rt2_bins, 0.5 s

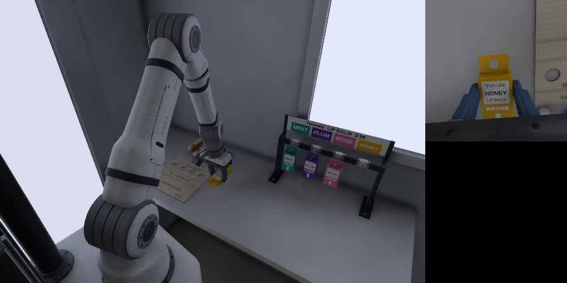R 502 162 892, 11 -2 -99, -13 99 -3, 45. Base. Camera -60 -382 1594, 58 58 -57, 69 -72 -4

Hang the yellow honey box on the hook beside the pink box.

0 136 103 155 155 106 63 157 128 128 128
